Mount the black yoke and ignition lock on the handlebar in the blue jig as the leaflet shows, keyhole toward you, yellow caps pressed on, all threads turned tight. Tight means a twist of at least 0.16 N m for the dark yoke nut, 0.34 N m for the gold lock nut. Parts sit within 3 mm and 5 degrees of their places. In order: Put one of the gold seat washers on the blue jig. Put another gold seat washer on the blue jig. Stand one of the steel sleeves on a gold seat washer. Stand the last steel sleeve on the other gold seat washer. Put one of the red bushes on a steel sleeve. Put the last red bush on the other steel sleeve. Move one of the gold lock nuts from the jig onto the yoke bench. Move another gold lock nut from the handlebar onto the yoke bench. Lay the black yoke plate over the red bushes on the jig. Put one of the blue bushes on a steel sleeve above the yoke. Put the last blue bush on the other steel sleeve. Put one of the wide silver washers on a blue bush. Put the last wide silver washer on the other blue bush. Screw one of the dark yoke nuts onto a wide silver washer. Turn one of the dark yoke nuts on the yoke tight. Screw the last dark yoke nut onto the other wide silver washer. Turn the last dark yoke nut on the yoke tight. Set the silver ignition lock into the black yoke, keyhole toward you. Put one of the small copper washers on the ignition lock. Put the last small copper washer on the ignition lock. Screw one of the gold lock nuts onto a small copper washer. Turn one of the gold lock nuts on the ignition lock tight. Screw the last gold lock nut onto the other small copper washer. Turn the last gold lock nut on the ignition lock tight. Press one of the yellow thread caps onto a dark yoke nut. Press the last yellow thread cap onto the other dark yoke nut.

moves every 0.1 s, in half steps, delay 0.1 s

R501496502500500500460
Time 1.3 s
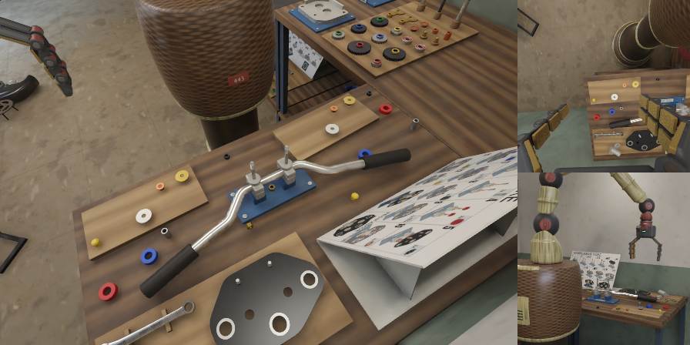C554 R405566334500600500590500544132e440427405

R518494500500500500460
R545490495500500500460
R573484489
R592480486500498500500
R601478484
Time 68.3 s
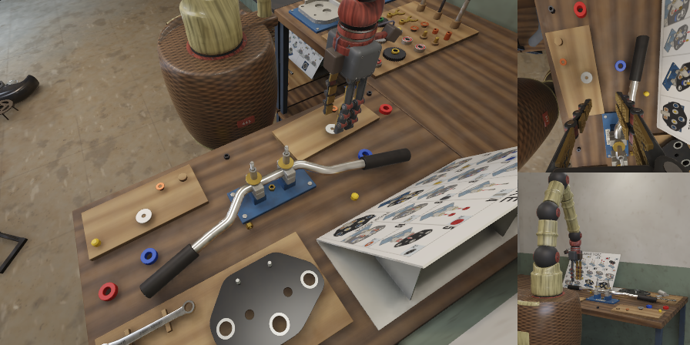C554 R541611369499600500542500409050e492462417

R581528572e560522509
R582528570e562524509
R580528569e562526509
R579528571e563528511
R581526572e565530514
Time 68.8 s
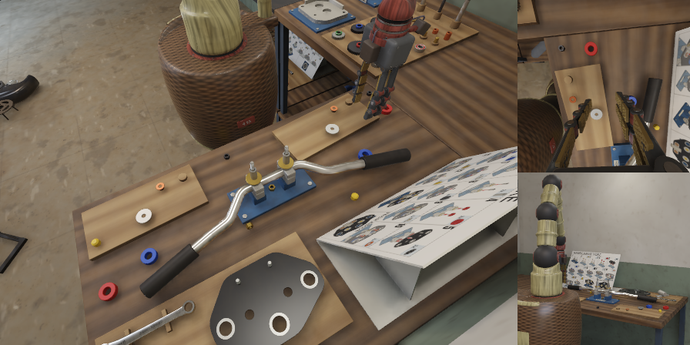C554 R562618386499600500543500409050e506466420

R581528572e566532516
R576534566e568538515
R570542558e569544513
R549548543e561542505
R523544522e546536497
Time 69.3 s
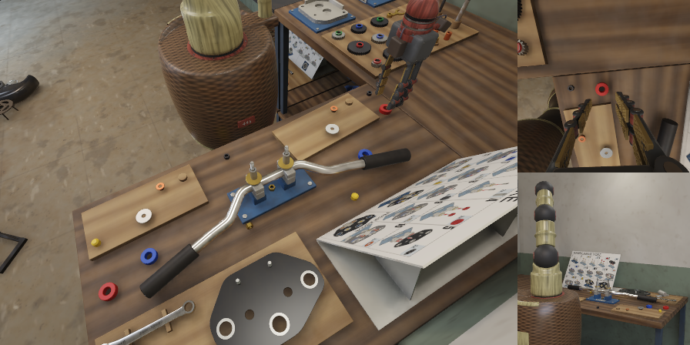C554 R583628403499600500543500410050e522474425

R504530507e529524493
Re514516493
hold
hold
hold
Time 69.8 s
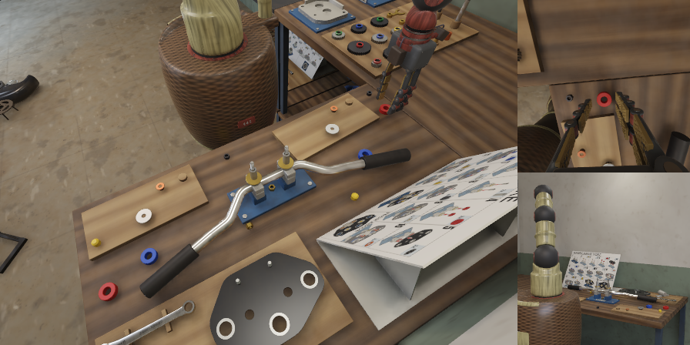C554 R584633404500600500543500409050e527478425

R498498500
hold
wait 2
R498498501
R500502500
R500506500
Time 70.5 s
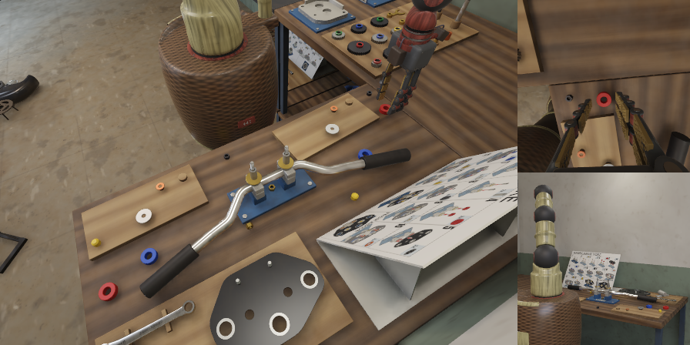C554 R584633404500600500542500409050e527479425

R500506500
R500506500
R498504501
R498506501
R498506501
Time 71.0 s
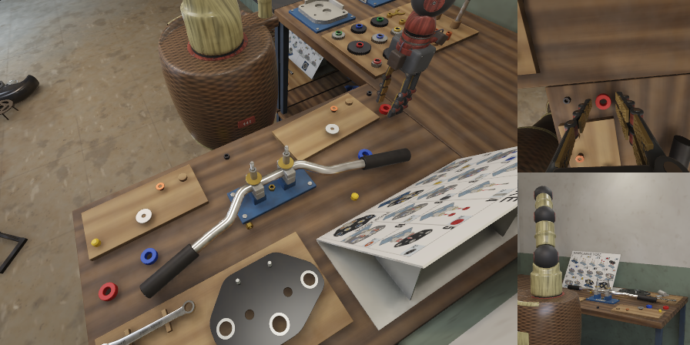C554 R585636404500600500542500409050e529480424

R498506500
R498504500
R498502501
R498500501
hold
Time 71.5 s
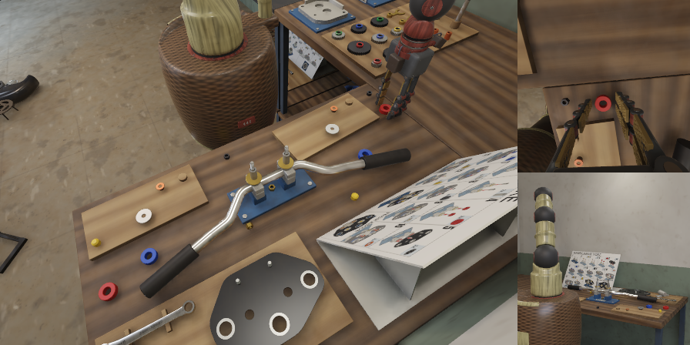C554 R585638404500600500542500409050e530481424

hold
R498496501500500500460
R498496501500500500460
R498496501500500500460
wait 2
R498498500500500500460
R498498500500500500460
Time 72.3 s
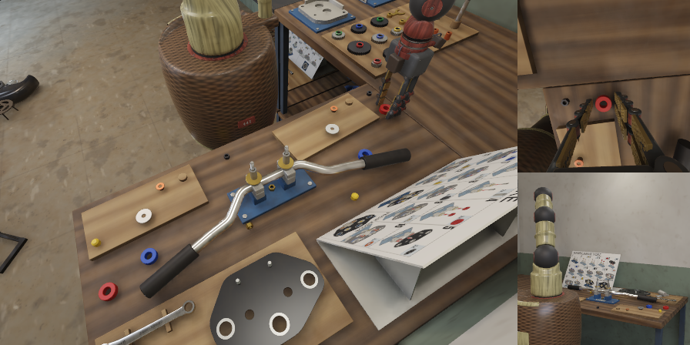C554 R585638404500600500542500409042e530482424

R496496501500500500466
R496496501
hold
hold
hold
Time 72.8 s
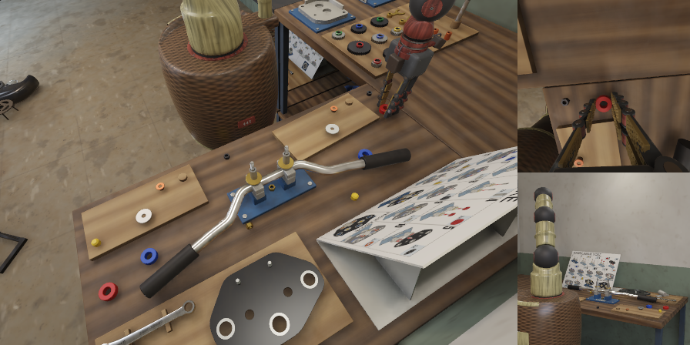C554 R585638404500600500542500409031e530482424

R498492500
R491470496
R481446487
R457436467
R434442449
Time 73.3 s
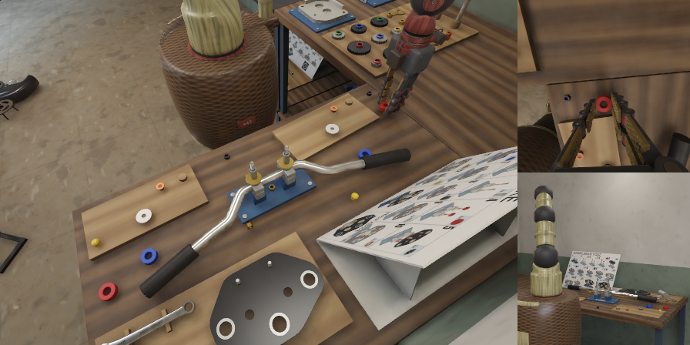C554 R583633403500600500542500409031e526478424

R422452440
R421458437
R421462437
R421462435
R419462435
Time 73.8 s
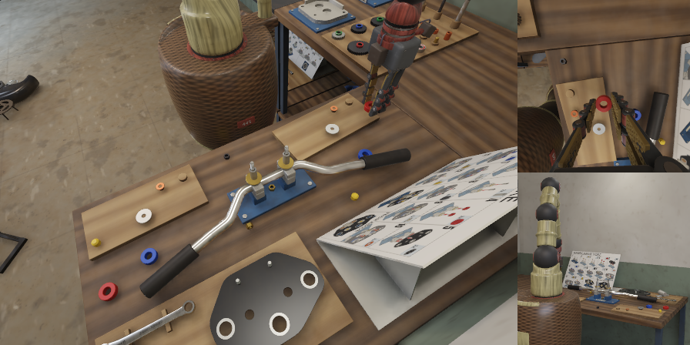C554 R565621388501600501542500409031e510469420

R417462436
R417462436
R419460437
R419460435
R419460435
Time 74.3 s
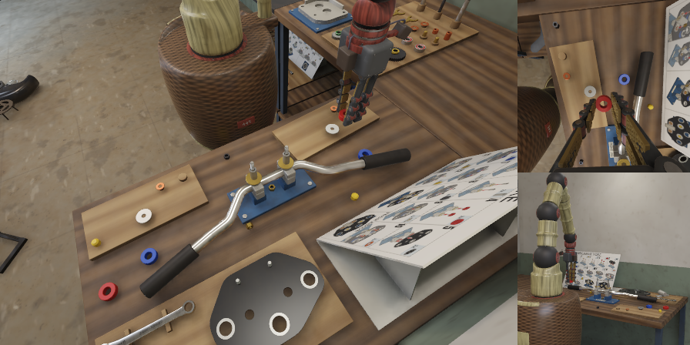C554 R544612372501600501542500409031e494463418

R419462435
R419462435
R419460435
R419460435
R421464437
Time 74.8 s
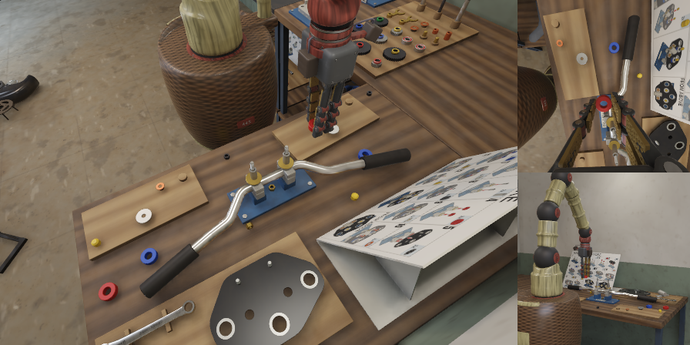C554 R524602355501600501542500409031e482459417

R429472443
R450492461
R472510479
R489512493
hold
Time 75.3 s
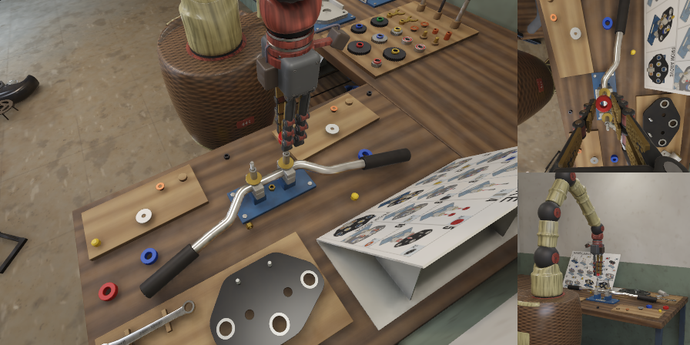C554 R509599344500600501542500409031e477459414

R500498502
hold
hold
hold
R498498500500500498500
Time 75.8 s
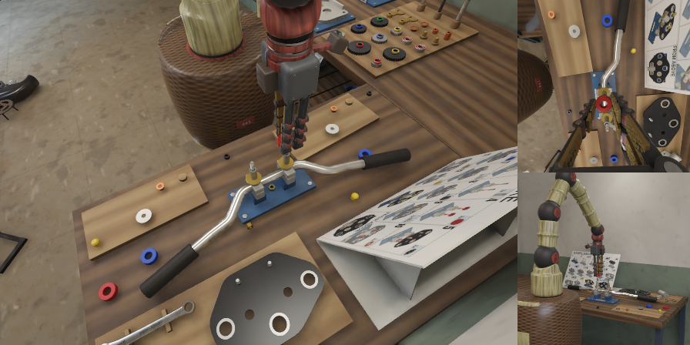C554 R509600343500600500543500409031e477459413

R500502502501500494500
R498506501504500491500
R496508501504500491500
R494508499504500491500
R496508501504500491500
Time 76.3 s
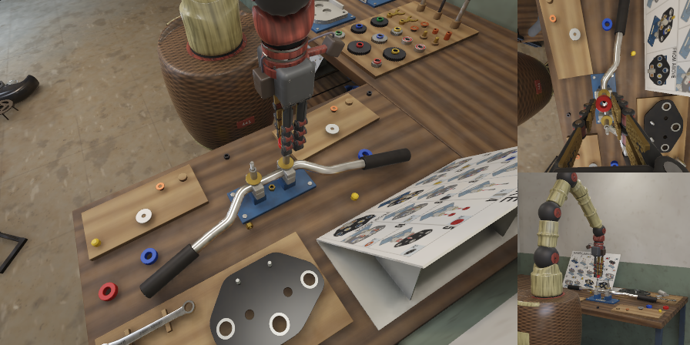C554 R509601343505600502543500410031e477460412

R496508501504502491500
R496506501502502492500
R496508499502500492500
R496508501504500493500
R496508501504500491500
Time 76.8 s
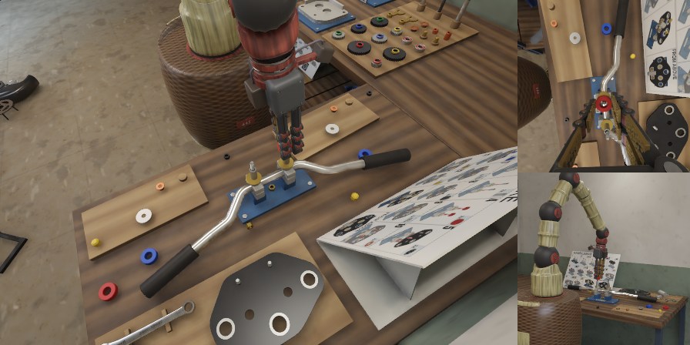C554 R509604343512599505542500409031e476461409

R496508501504500491500
R496508501504500493500
R498508501
R498506501
R500506502
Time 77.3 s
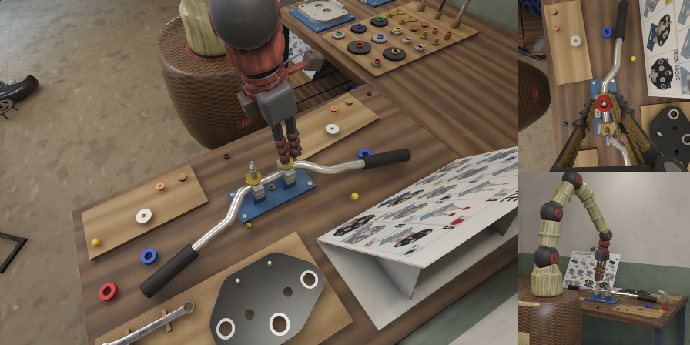C554 R508607343518598509542500409031e475463405

R500504502
hold
R501500504
R503498505497500503500
R503498505496500509500
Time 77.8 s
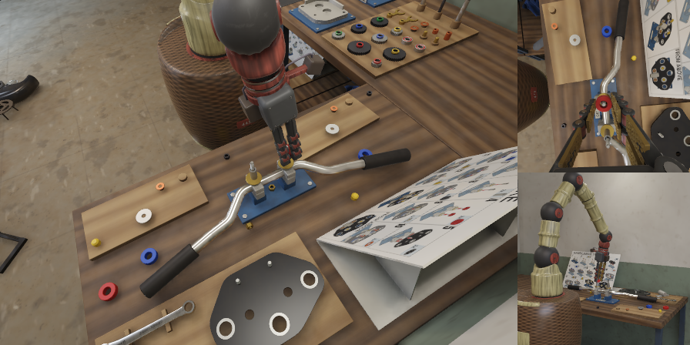C554 R508608343518598508542500409031e475463405

R503498505492500515500
R503498505491500520500
R503498503490498522500
R501500502492498517500
R500504500496500509500
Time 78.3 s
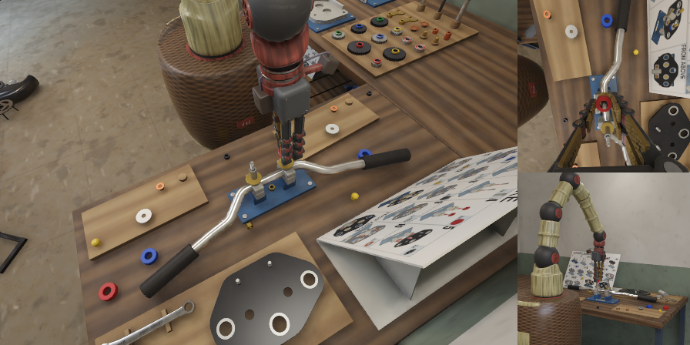C554 R509609343504600502542500409031e479462407

R496508501
R496510501
R496510499
R498508500
R498508501e506504483
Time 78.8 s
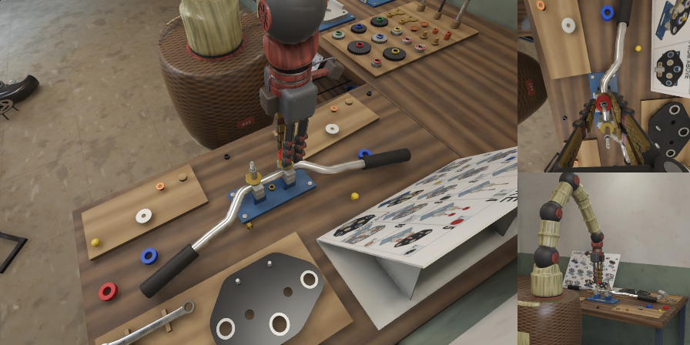C554 R510611343500600500542500409031e481463406

R498508501
R498506501
R498508501
R498506501
R498508501
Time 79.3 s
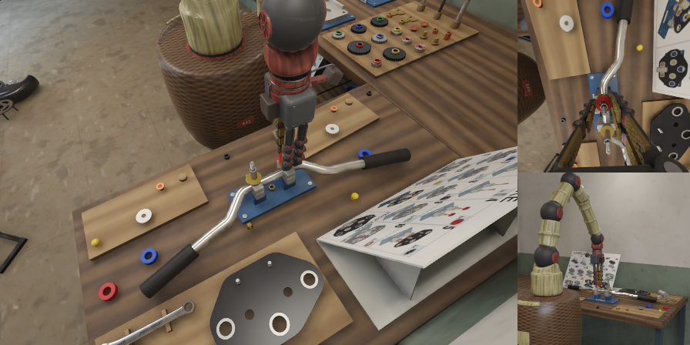C554 R510614343500600500542500409031e482464404

R498506501
hold
hold
hold
R498496501500500498519
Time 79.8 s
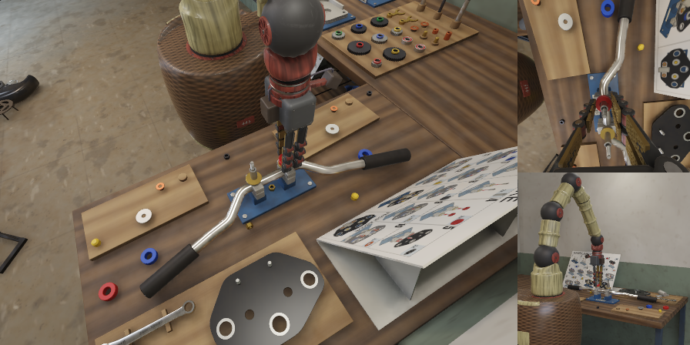C554 R509616343500600500542500409031e482465403

hold
R498496500500500500500
hold
hold
hold
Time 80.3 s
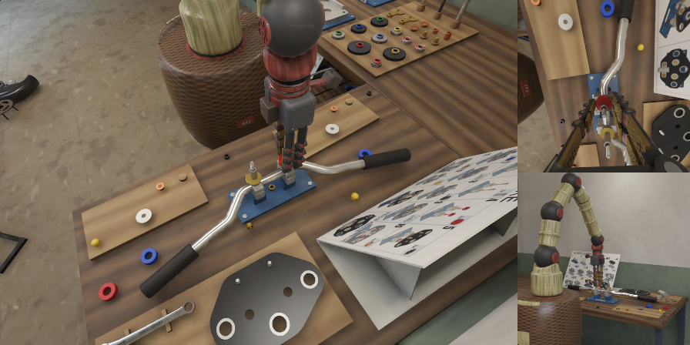C554 R510615343500600500542500409036e482465403

hold
hold
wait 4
R498492501
R498466501
R492438498
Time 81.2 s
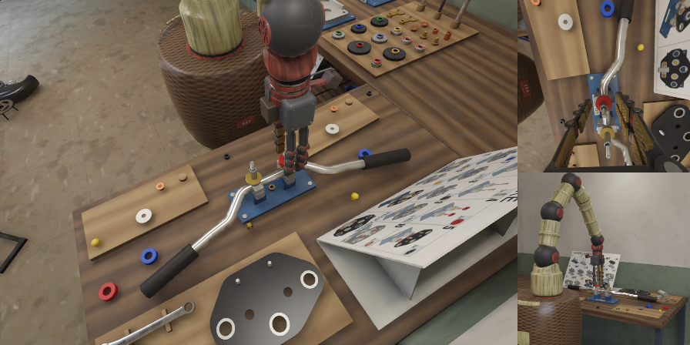C554 R510615343500600500542500409050e482465403

R469424482
R445430466
R422452448
R412478439
R407498436
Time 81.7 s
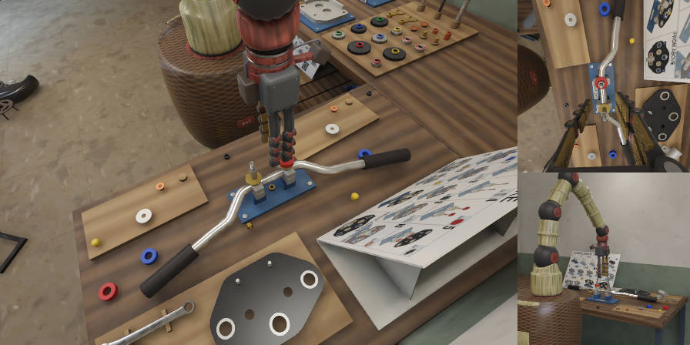C554 R500600337500600500542499409050e475460410

R407506436
R404512437
R406516440
R406516440
R406516438
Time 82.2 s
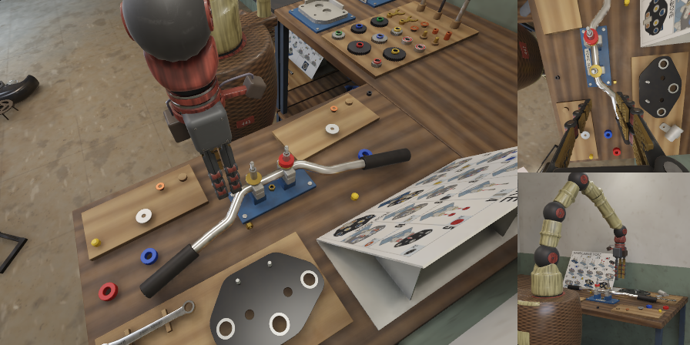C554 R476602321501600501542500409050e467464399

R406516438
R408518438
R408518440
R410518441
R410518439
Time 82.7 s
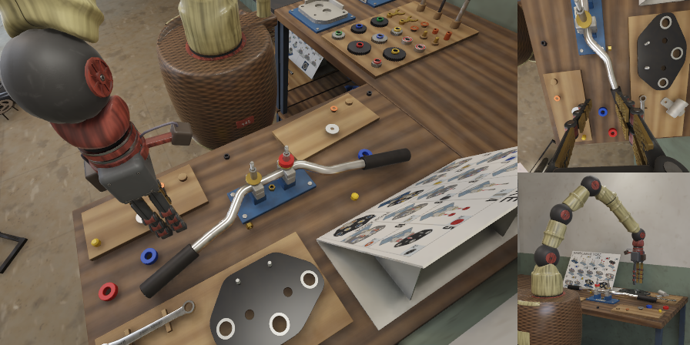C554 R452606305501600501542500409050e457471386

R410520439
R410526439
R413532442
R418544447
R426556451
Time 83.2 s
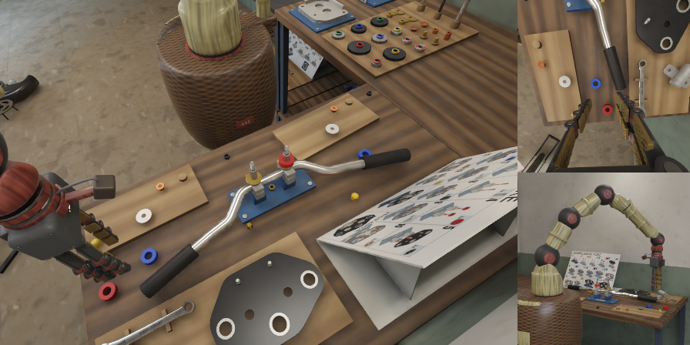C554 R429612289501600501542500409050e446483373

R445572464
R468582478
R487570495
R498548501
R503522505
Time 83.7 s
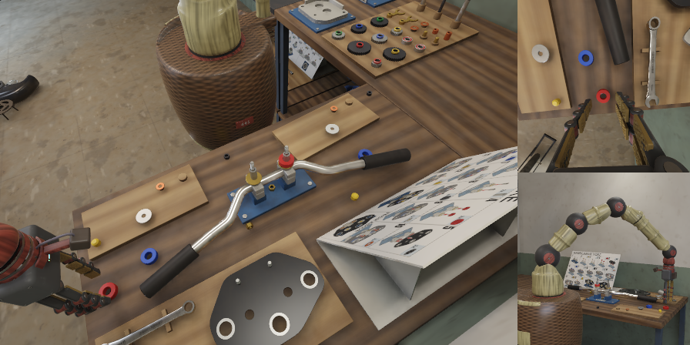C554 R416630280500600501542501409050e438498362

hold
hold
hold
hold
hold
R501496502
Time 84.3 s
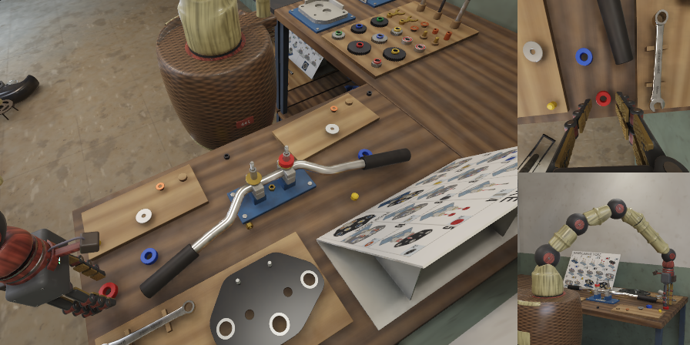C554 R416633280500600500542500409050e438500361

R503494503
hold
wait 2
R501498504
R503500505
R505504505
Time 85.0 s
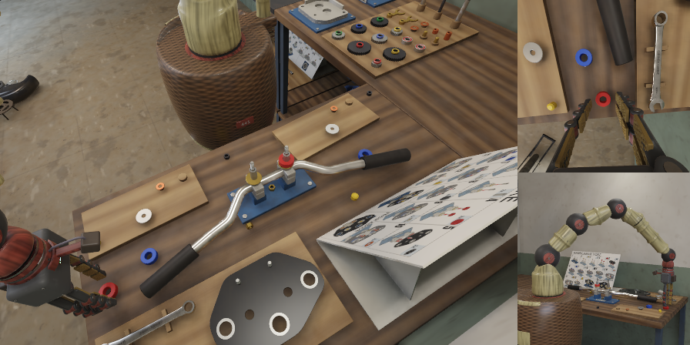C554 R416633281500600500542500409050e438499361

R505506505
R503508505
R501508502
R500506502
R501506502
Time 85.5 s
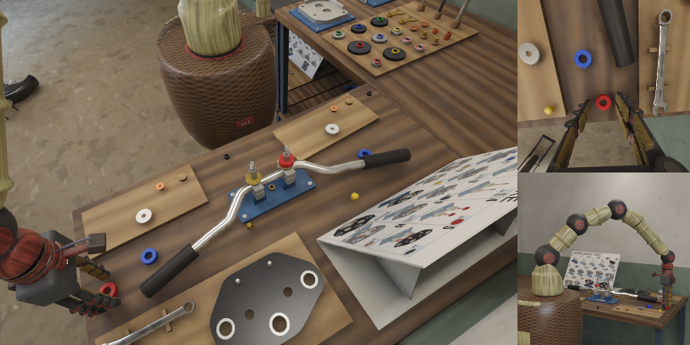C554 R417636281500600500542500409050e438501360

R501506504
hold
hold
hold
R500496502500500500460
R500496502500500500460
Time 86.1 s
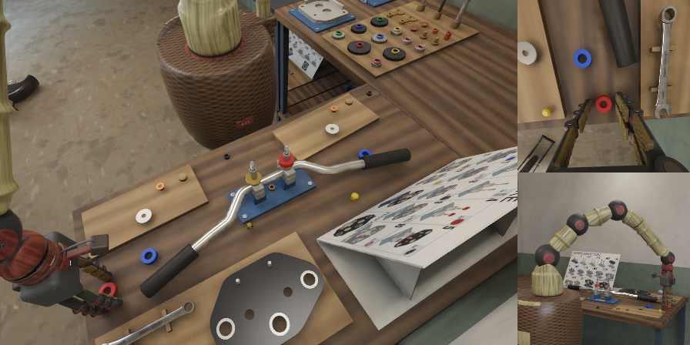C554 R417638281500600500542500409050e438501360

R501496502500500500460
hold
R501496502500500500460
R500496502500500500463
hold
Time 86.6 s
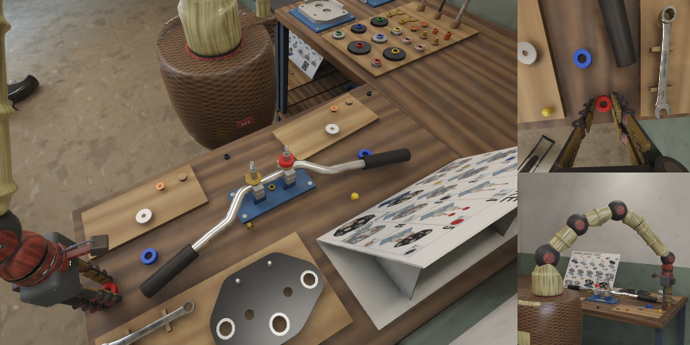C554 R417638281500600500542500409032e438502359

hold
hold
hold
R503492505
R506464508
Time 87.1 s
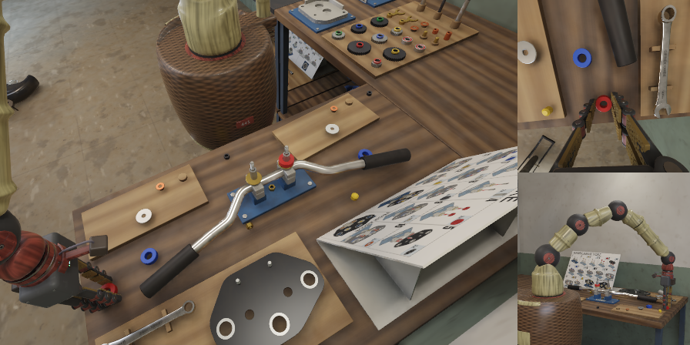C554 R417638281500600500542500409031e438502359

R514436512
R536418528
R561424546
R578438558
R585450564
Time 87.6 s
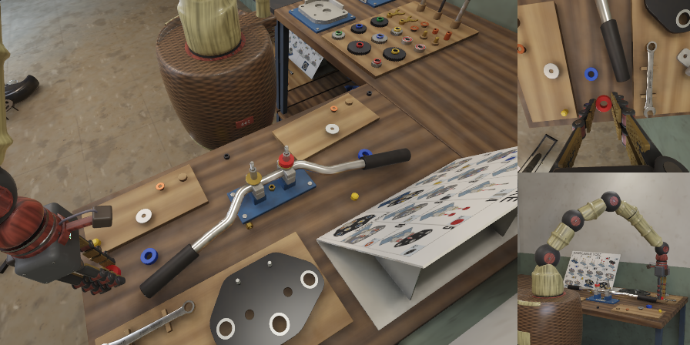C554 R426622287500600499542500409031e443490367

R588460567
R588460567
R588460567
R590462568
R590462568
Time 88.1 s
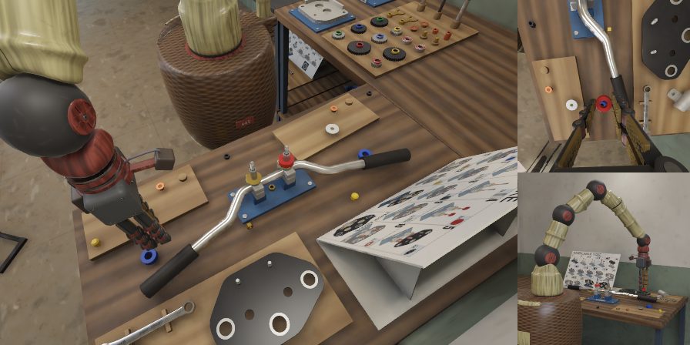C554 R449613304499600500542500409031e455476381

R590462568
R590462568
R590462568
R590462568500500498500
R591462566
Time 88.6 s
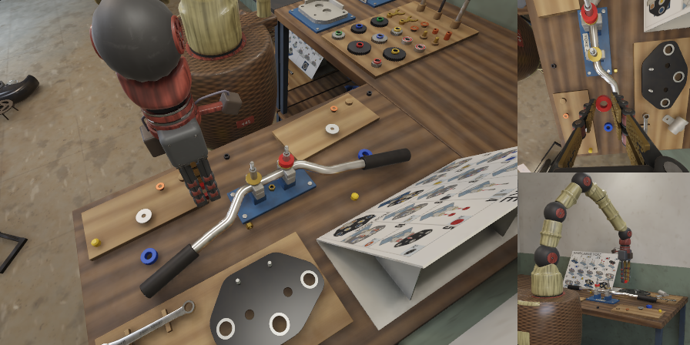C554 R472603320499600500542500409031e465466397

R587464565
R580470559
R555492543
R531510524
R510514509
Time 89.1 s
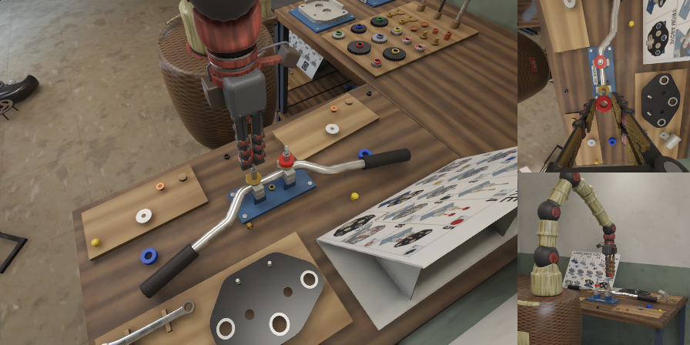C554 R491598334499600499542500409031e471460410

hold
hold
hold
hold
hold
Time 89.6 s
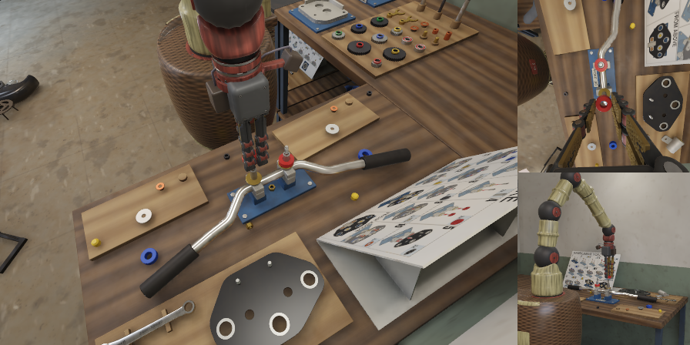C554 R492600334500600500542500409031e472461409

hold
hold
hold
R496498501
hold
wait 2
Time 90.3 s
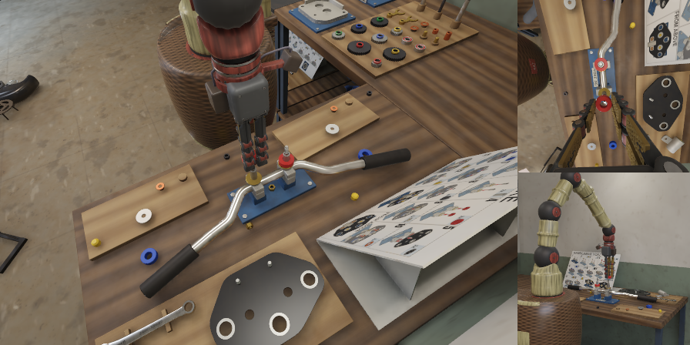C554 R491600334500600500542500409031e472461409

R500500502500500498500
R501502502501500494500
R500506500504500493500
R498508500504500493500
R496508501504500491500
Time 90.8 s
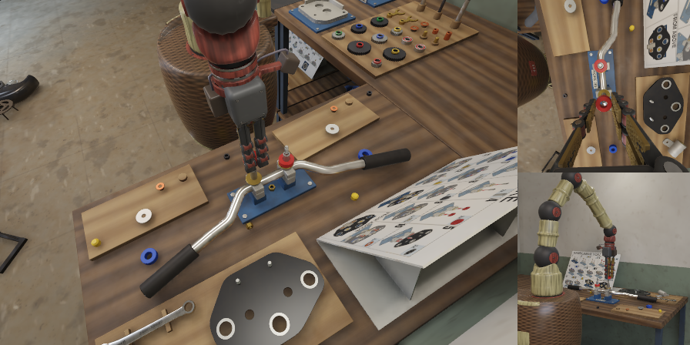C554 R492601334504600502542500409031e471461408

R498508501504500491500
R496506501504500491500
R496508501504500493500
R496508501504500493500
R498508501504500491500
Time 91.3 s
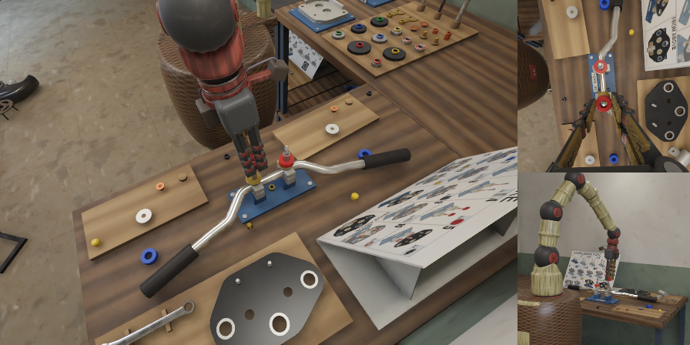C554 R491604333511599505542500409031e470463405

R498508501504500491500
R498508501502500490500
R498508501501500494500
R497506503
R499506504
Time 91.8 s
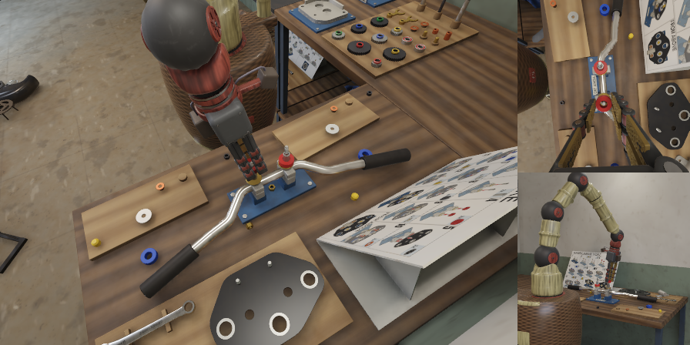C554 R491607333518598508542500409031e468464401

R500506502
R501504502
R501502502
R501500504
R503498505500500502500
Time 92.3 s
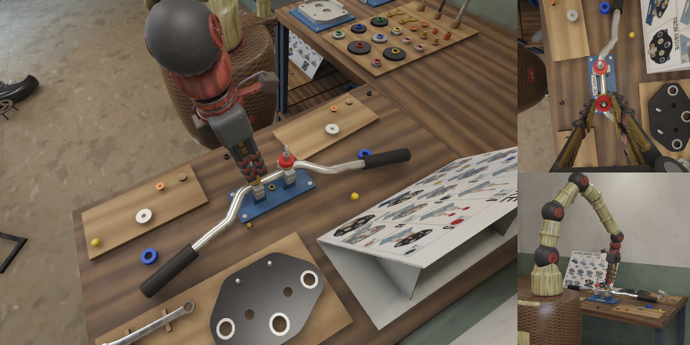C554 R491608333518598508542500409031e468465400

R503498505496500507500
R503498505492500517500
R505498505491500520500
R505498503490500522500
R503500503491500518500
